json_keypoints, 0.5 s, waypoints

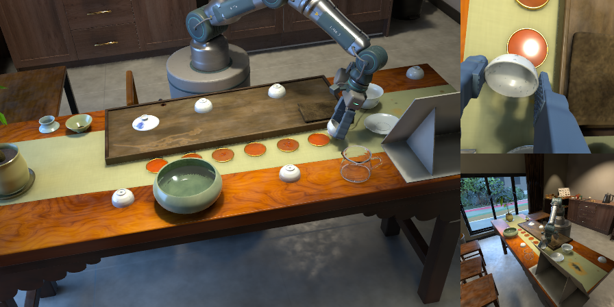R 648 128 21, -22 -31 -92, -86 51 4, 66. Base. Camera 1690 -800 977, -70 36 -61, 50 86 -6
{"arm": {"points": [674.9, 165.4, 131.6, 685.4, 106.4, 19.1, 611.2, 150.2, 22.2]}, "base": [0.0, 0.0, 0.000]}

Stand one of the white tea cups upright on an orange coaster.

{"arm": {"points": [591.4, -37.2, 150.3, 610.7, -77.0, 32.7, 567.0, -16.0, 28.8]}}
